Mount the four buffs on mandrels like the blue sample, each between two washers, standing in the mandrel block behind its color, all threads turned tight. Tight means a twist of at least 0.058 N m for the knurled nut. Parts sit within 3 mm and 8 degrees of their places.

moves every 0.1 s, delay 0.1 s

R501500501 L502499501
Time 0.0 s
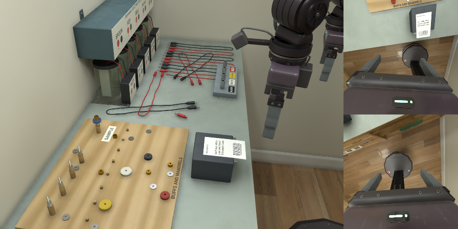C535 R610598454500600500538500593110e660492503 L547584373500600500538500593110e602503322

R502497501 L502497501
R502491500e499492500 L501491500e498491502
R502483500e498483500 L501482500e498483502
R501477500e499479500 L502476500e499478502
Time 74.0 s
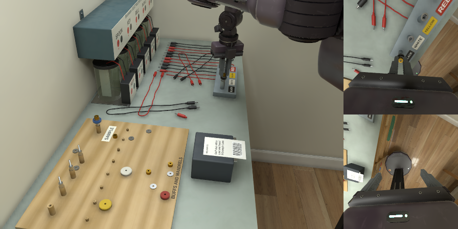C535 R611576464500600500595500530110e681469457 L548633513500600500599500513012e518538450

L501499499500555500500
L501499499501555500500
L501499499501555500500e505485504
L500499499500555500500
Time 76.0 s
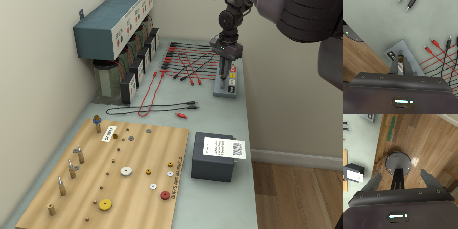C535 R611576464500600500595500530110e681469457 L548633513499600500452500588012e523526453

L501499499500552499510
L501499498500532499500
hold
L501499498500501500500
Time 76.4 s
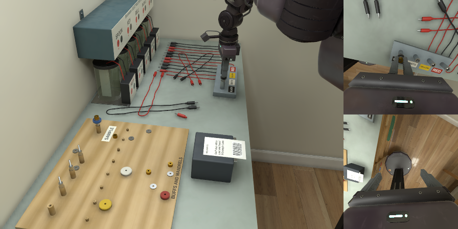C535 R611576464500600500595500530110e680469458 L548633513500600500500500600012e524524453

hold
L500499499
L500499499500496500500
L500499499500477500500
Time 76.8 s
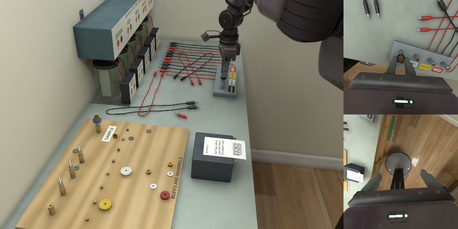C535 R611576464500600500595500530110e680469457 L548633513500600500497500600022e524525453

L499499499500456500500
L499500498500446500500
L500500498500444500500
L500499499500445500500
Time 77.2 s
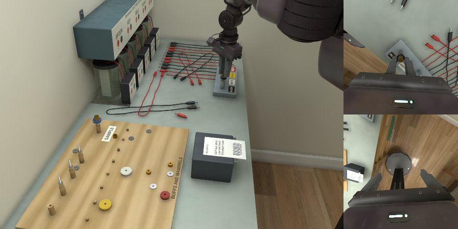C535 R611576464500600500595500530110e680469458 L548633513500600500437500578022e521529452

L501499499500445500500
L501499499500445500500
L500499499500445500500
L500500499500445500500e501507500
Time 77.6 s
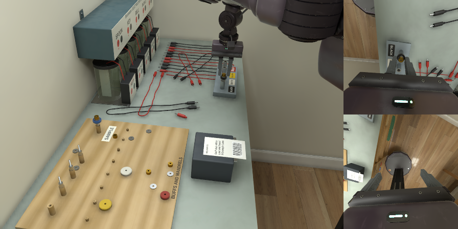C535 R611576464500600500595500530110e680469458 L548633513500600500400500504022e519535451

L500500498500445500500e502501502
L501499499500445500500e503501503
L501499499500445500500e503502503
L501499499500445500500e503500502
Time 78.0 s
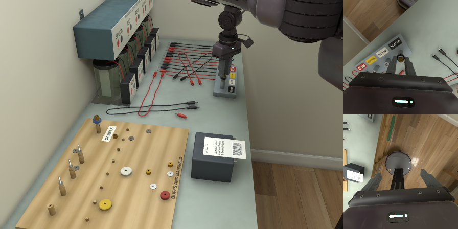C535 R611576464500600500595500530110e680469457 L548633513500600500431500428022e518537451

L500499498500445500500
L500499498500445500500e501503500
L500500499500445500500e503499501
L500499500500445500500e504500503
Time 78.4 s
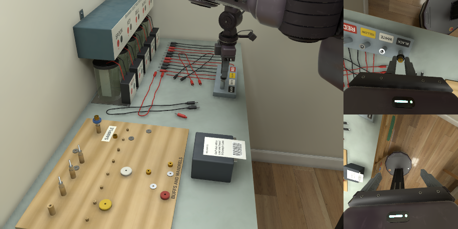C535 R611576464500600500595500530110e680469457 L548633513500600500508500400022e518538450

L500499499500444500500e503500502
L501499498500445500500e503501503
L501498499500445500500e503500501
L500499499500445499500e502502502
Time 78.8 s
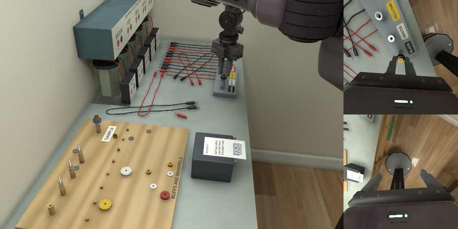C535 R611576464500600500595500530110e680469457 L548633513500600500580500440022e518537450

L500499499500445499500e502502502
L500500498500445500500e503502503
L500499499500449500478
L501499499500468500500
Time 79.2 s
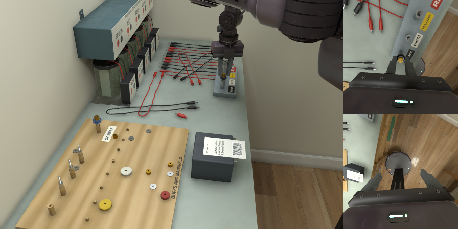C535 R611576464500600500595500530110e681469457 L548633513500600500598500520022e518538450

hold
L500500498500499500500
hold
hold
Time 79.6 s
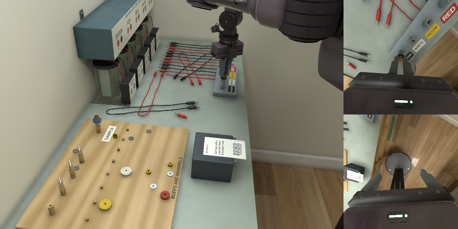C535 R611576464500600500595500530110e681469457 L548633513500600500593500538013e518539450

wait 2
L500499499500523500500e504492502
L500499499500547500500
L500499498500555501500
L500499498500555501500e507487505
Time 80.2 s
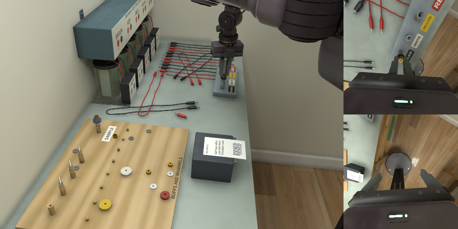C535 R611576464500600500595500530110e680469457 L548633513501600500600499503013e518536451

L500499499500555500500
L500499499500555500500
L500499499501555500500e509487504
L500499499501555500500
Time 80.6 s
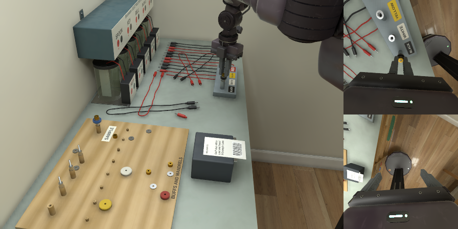C535 R611576464500600500595500530110e680469457 L548633513501600500560499420013e521529452

L500499499501555501500
L500499499501555501500e506497503
L500499499500555500500e503502502
L500499499500555500500e502501501
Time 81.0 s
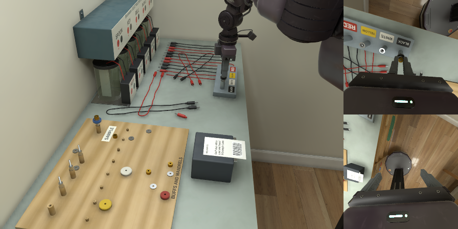C535 R611576464500600500595500530110e680469458 L548633513500600500491500400013e523526453

L501499499501555500500e502502501
L501499499501555500500e501502501
L501499499500555500500e501501501
L501499499500556500500e501503501
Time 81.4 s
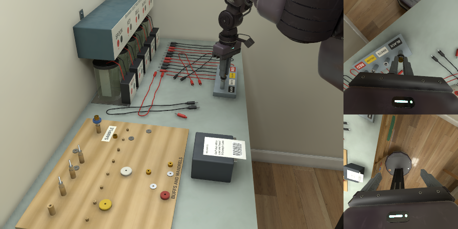C535 R611576464500600500595500530110e680469457 L548633513500600500419500441013e523526453

L501499499500556500500e501503501
L501499499500555499500e501503501
L501499499500555499500
L501499499500555500500e502498501
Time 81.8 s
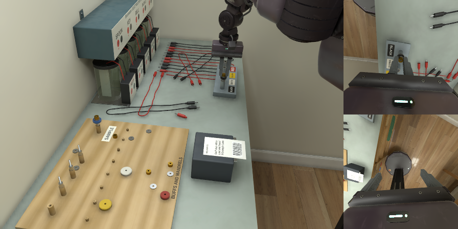C535 R611576464500600500595500530110e680469458 L548633513500600500405500532013e523526453

L501499499500555500500e501503501
L501499498500555500500e499504500
L501499498500555499500
L501499498500552499510e502501501
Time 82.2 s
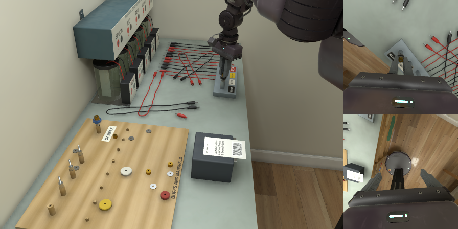C535 R611576464500600500595500530110e680469457 L548633513499600500452500588013e523526453

L501499498500532500509
L501499498500510500500
hold
hold
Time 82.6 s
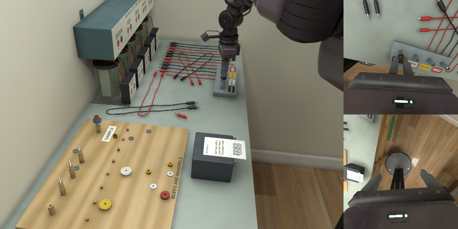C535 R611576464500600500595500530110e681469457 L548633513500600500499500600013e523525453

L500499499500500500500
L499499499500496500500
L500499499500477500500
L500500499500456500500
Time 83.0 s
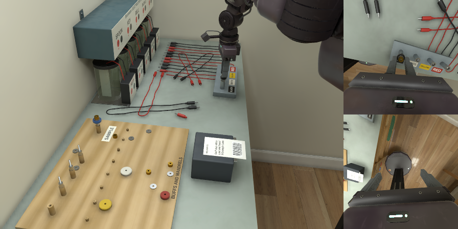C535 R611576464500600500595500530110e681469457 L548633513500600500497500600022e523526453

L500500499500446500500
L500499499500444500500
L500499499500445500500
L500500498500445500500
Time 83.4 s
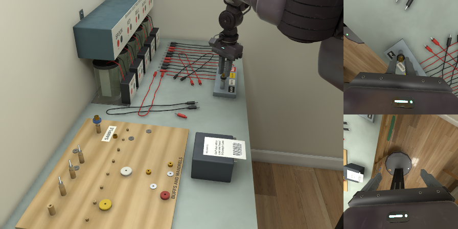C535 R611576464500600500595500530110e680469457 L548633513500600500429500571022e520532452

L500499498500445500500
L500499499500445500500e501510501
L500499499500445500500e502505501
L501499499500445500500e503501502
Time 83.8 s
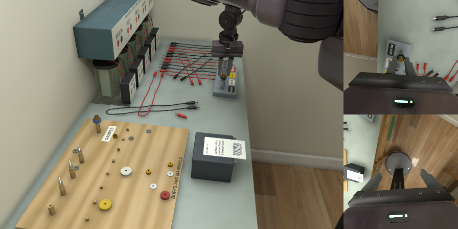C535 R611576464500600500595500530110e680469458 L548633513500600500401500483022e519537451

L501500499500445500500e503501502
L501499499500445500500e503500502
L500499499500445500500e502501500
L500499499500445500500e502503501
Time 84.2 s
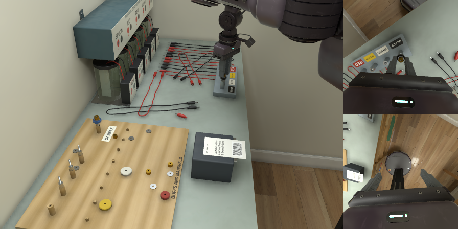C535 R611576464500600500595500530110e681469457 L548633513500600500439500421022e519537451

L500500498500445500500e502501501
L501499499500445500500e502501500
L501498499500445500500e503500502
L500499499500444500500e502501500
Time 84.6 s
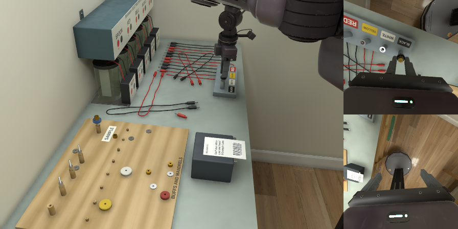C535 R611576464500600500595500530110e680469457 L548633513500600500518500402022e518537450

L500499499500445500500e502501500
L500500498500445500500e503501503
L500499499500444500500e503501502
L501499499500445500500e504500503
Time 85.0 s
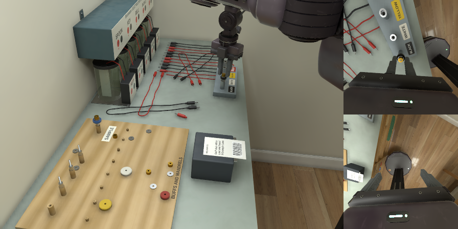C535 R611576464500600500595500530110e680469457 L548633513500600500586500449022e518537450

L501499499500445500500
L500499499500449500478
L499500498500468499500
hold
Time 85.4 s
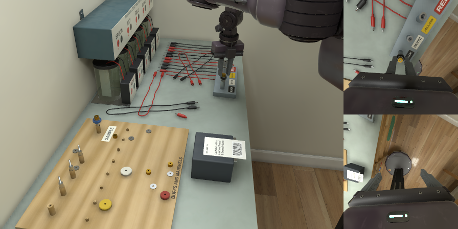C535 R611576464500600500595500530110e680469457 L548633513500600500596500529022e518540450

L500499498500499500500
L501499498
hold
hold
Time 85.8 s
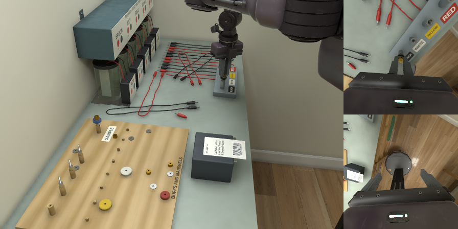C535 R611576464500600500595500530110e680469457 L548633513500600500593500538012e518541450

hold
L501502499500523500500e505493503
L501505499500547500500
L501505498500555500500
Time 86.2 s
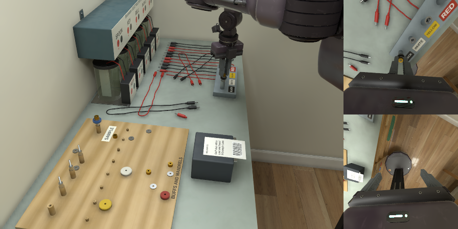C535 R611576464500600500595500530110e680469457 L548633513500600500597500524012e518539450

L501505498500556500500
L500505498500556500500e506488504
Re500502501 L500505498500556500500
L500505498500556500500
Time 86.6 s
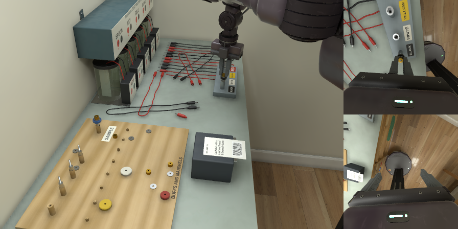C535 R611576464500600500595500530110e680468458 L548633513500600501583500444012e520533451

L500504498500556501500
L500504498500556501500e510488505
L500504498500556500500e509494504
L500504498500556500500e504501502
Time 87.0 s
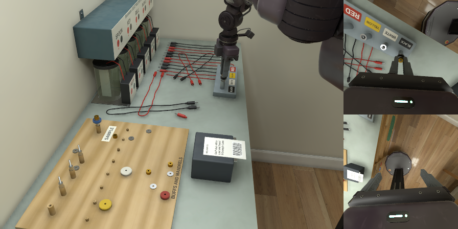C535 R611576464500600500595500530110e680469458 L548634513500600500512500401012e522528453

L500504498500556500500e503503502
L500504499500555500500e503501502
L500504499500555500500e503503502
L500504499501556500500e501504501
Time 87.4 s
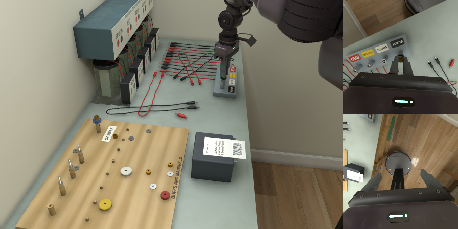C535 R611576464500600500595500530110e680469458 L548634513500600500434500425012e523526453

L500504499501556500500e501503501
L500504499500556500500e501502501
L500504499500556500500e501504501
L500504499500556500500e501504501
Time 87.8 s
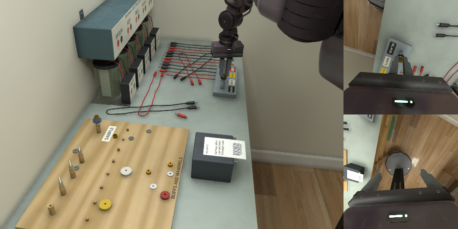C535 R611576464500600500595500530110e680469458 L548634513500600500400500500012e523526453

L500504499500556500500e500505501
L500504499500556500500e503503502
L500504499500556500500e504502502
L501504498500556500500e501504501
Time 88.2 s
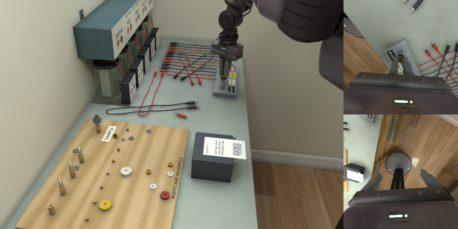C535 R611576464500600500595500530110e680469458 L548634513500600500434500575012e523526453

L501504498500553500500e501502501
L500503498500536500500e504499502
L500502498500519500500
L500501498500513500500
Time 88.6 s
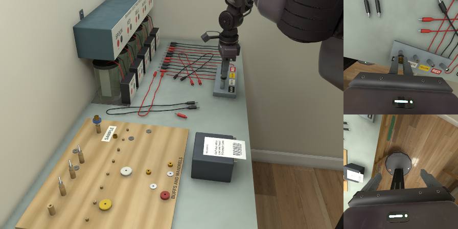C535 R611576464500600500595500530110e680469458 L548634513499600500500500600012e523525453

L501501499500512500500
L501501499500508500500
L500501498500501500500
L500501498500485500500
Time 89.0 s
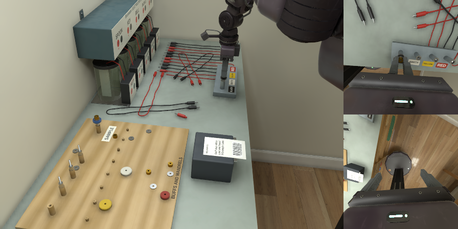C535 R611576464500600500595500530110e680469458 L548634513500600500516500599012e524524453

L500501499500472500512
L500501499500479500500
L500501498500492500500
hold
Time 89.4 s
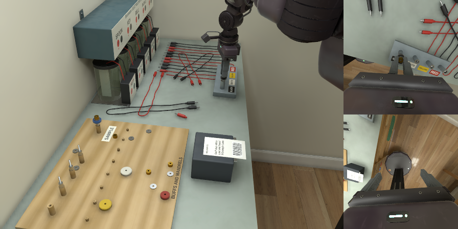C535 R611576464500600500595500530110e680469458 L548634513499600500489500599012e523526453

hold
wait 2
L501499499
hold
hold
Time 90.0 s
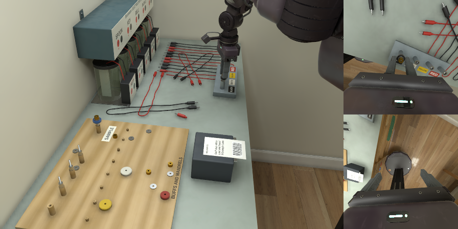C535 R611576464500600500595500530110e680469458 L548634513499600500488500599024e523526453

L500500499
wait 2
L500498499500500500497
L500497499500496500500
L500497499500480500500
L500499498500464500500
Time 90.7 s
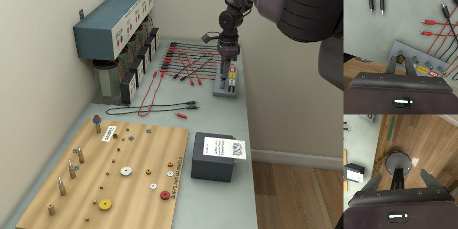C535 R611576464500600500595500530110e680469458 L548634513499600500485500599021e523526453

L501499498500456500500
L500499499500454500500
L500499499500455500500
L500500498500458500479
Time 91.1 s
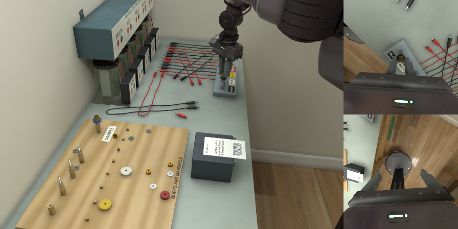C535 R611576464500600500595500530110e680469458 L548633513500600500430500571021e521531452

L501500499500474500500
hold
L501499499500499500500
L500499498
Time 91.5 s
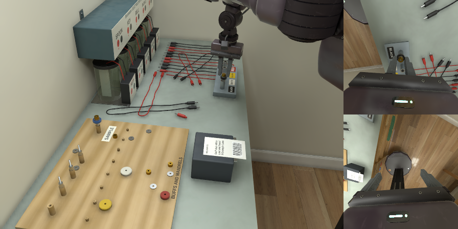C535 R611576464500600500595500530110e680469458 L548634513500600499408500538014e520534452

hold
hold
hold
L500499499501500500504
hold
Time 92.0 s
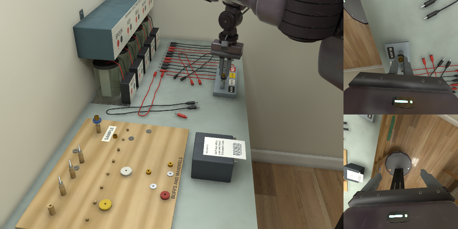C535 R611576464500600500595500530110e680469458 L548634513500600499408500538013e520534451

L501499499500500500500
hold
hold
L500499498
hold
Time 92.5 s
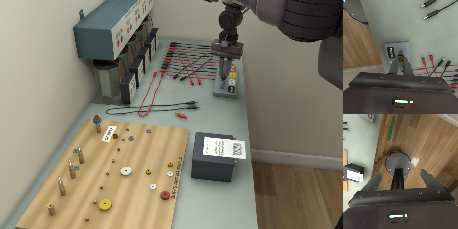C535 R611576464500600500595500530110e680469458 L548634513500600500408500538013e520534451

hold
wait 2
L500499499500504500500
L500499499500510500500
L500499499500514500500
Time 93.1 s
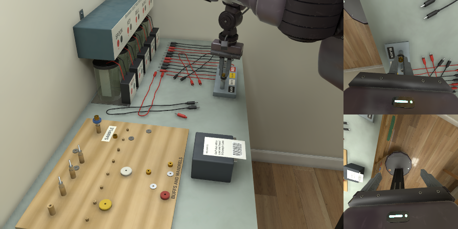C535 R611576464500600500595500530110e680469458 L548634513500600500409500540013e519534451

L500499499500515500500
L500499499500515500500
L500499498500515501500
L501499498500512501500
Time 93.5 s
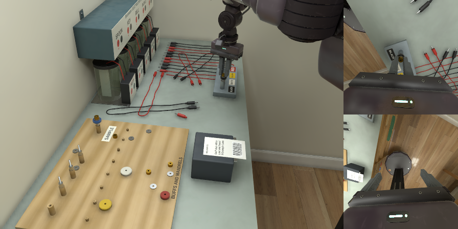C535 R611576464500600500595500530110e680469458 L548634513500600499420501560013e520533452

L501499499500508500500
L501499499500506499500
L501499499501505500500
L501499499501505500500
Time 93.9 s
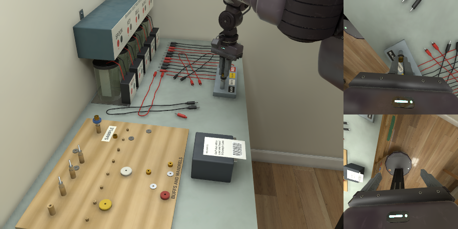C535 R611576464500600500595500530110e680469458 L548634513500600499429500571012e521532452

L500499499500505500500
L500499499500505500500
L500499499500505500500
L500499499500505500500
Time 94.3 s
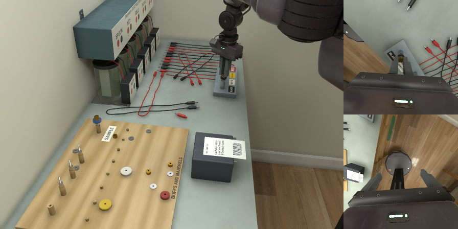C535 R611576464500600500595500530110e680469458 L548634513500600500435500576012e521531452

L501499499500505500500
L501499498500505500500
L500499498500505500500
L500499498500505500500
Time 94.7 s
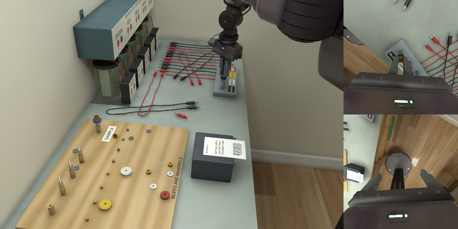C535 R611576464500600500595500530110e680469458 L548634513500600500441500581012e521531452

L501499499500499500500
hold
hold
hold
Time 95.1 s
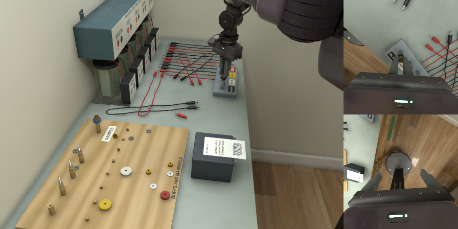C535 R611576464500600500595500530110e680469458 L548634513500600500442500581012e521531452

hold
L501499499500500500510
hold
hold
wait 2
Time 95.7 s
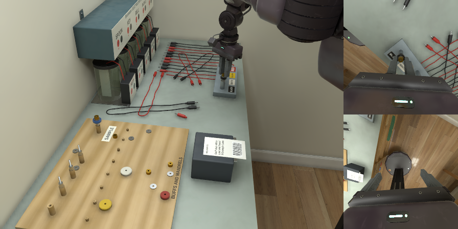C535 R611576464500600500595500530110e680469458 L548633513500600499442500581022e521531452

hold
L499499498500497500500
L499499498500479500500
L500500498500461500500
